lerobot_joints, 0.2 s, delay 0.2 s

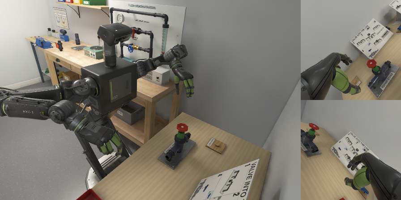R joints 51 105 -39 130 97 -37 10, 406 -323 221, 31 14 -94, 86 38 34, 30, tips 15 24 124, 24 69 125, 7 70 125, -10 40 66, -21 39 60. L joints 126 61 -95 133 74 -64 61, 424 137 291, 32 -13 -94, -87 35 -34, 78, tips 15 0 124, 24 -93 125, 6 -93 125, -10 -40 66, -21 -39 60. Torso joints 394. Base. Camera 773 -592 713, -52 68 -51, 77 63 5
{"right_j1.pos": 50.6, "right_j2.pos": 104.8, "right_j3.pos": -39.5, "right_j4.pos": 129.6, "right_j5.pos": 96.7, "right_j6.pos": -36.6, "right_j7.pos": 9.8, "right_grip.pos": 31, "right_thumb_x.pos": 15.0, "right_thumb_y.pos": 24.4, "right_thumb_z.pos": 124.4, "right_index_x.pos": 24.1, "right_index_y.pos": 69.3, "right_index_z.pos": 125.3, "right_middle_x.pos": 6.7, "right_middle_y.pos": 69.6, "right_middle_z.pos": 124.9, "right_ring_x.pos": -9.7, "right_ring_y.pos": 40.2, "right_ring_z.pos": 65.6, "right_little_x.pos": -21.1, "right_little_y.pos": 39.4, "right_little_z.pos": 59.5, "left_j1.pos": 126.2, "left_j2.pos": 60.7, "left_j3.pos": -94.9, "left_j4.pos": 133.4, "left_j5.pos": 73.7, "left_j6.pos": -63.7, "left_j7.pos": 60.9, "left_grip.pos": 81, "left_thumb_x.pos": 14.8, "left_thumb_y.pos": 0.1, "left_thumb_z.pos": 124.4, "left_index_x.pos": 23.6, "left_index_y.pos": -93.3, "left_index_z.pos": 125.3, "left_middle_x.pos": 6.0, "left_middle_y.pos": -92.9, "left_middle_z.pos": 125.1, "left_ring_x.pos": -9.9, "left_ring_y.pos": -40.3, "left_ring_z.pos": 66.2, "left_little_x.pos": -21.2, "left_little_y.pos": -38.7, "left_little_z.pos": 60.0, "t1.pos": 393.8, "forward.pos": 0.0, "left.pos": 0.0, "turn_left.pos": 0.0}

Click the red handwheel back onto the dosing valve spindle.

{"done": true}
